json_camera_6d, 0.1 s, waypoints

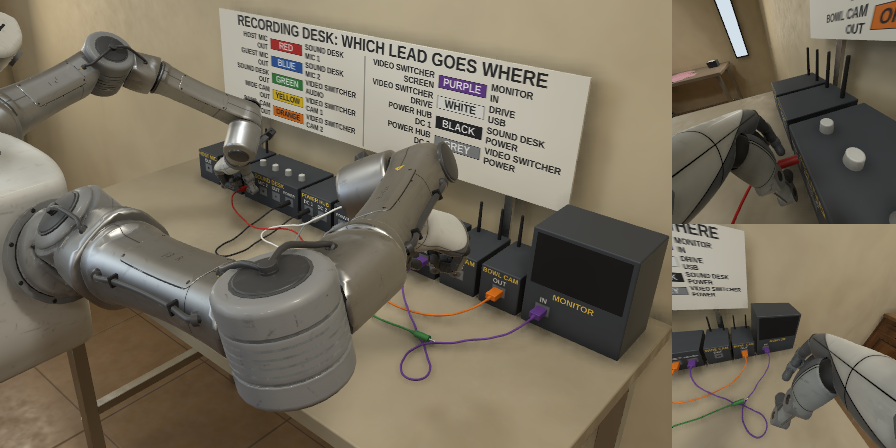R 139 63 1016, -6 62 79, 99 -5 11, 10, tips 17 32 122, 18 69 124, 7 47 80, -11 43 71. L -234 -90 1741, 26 68 69, 76 30 -58, 12, tips 16 -31 122, 18 -71 123, 7 -47 79, -11 -43 70. Base. Camera 1609, 0 -89 -45
{"right": {"position": [0.139, 0.063, 1.016], "rotation": [-0.110, -0.787, 0.608, 0.992, -0.052, 0.113], "gripper": 0.010, "thumb": [0.017, 0.032, 0.122], "index": [0.018, 0.069, 0.124], "middle": [0.007, 0.047, 0.080], "ring": [-0.011, 0.043, 0.071]}, "left": {"position": [-0.234, -0.090, 1.741], "rotation": [0.596, -0.673, 0.438, 0.761, 0.299, -0.576], "gripper": 0.012, "thumb": [0.016, -0.031, 0.122], "index": [0.018, -0.071, 0.123], "middle": [0.007, -0.047, 0.079], "ring": [-0.011, -0.043, 0.070]}, "base": [0.000, 0.000, 0.000]}

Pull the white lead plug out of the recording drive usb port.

{"right": {"position": [0.139, 0.064, 1.016], "rotation": [-0.099, -0.785, 0.611, 0.993, -0.043, 0.105], "gripper": 0.011, "thumb": [0.017, 0.032, 0.122], "index": [0.018, 0.069, 0.124], "middle": [0.007, 0.047, 0.080], "ring": [-0.011, 0.043, 0.072]}, "left": {"position": [-0.239, -0.103, 1.728], "rotation": [0.598, -0.670, 0.440, 0.762, 0.303, -0.573], "gripper": 0.013, "thumb": [0.017, -0.030, 0.122], "index": [0.018, -0.071, 0.123], "middle": [0.007, -0.047, 0.080], "ring": [-0.011, -0.043, 0.071]}, "base": [0.000, -0.001, 0.000]}
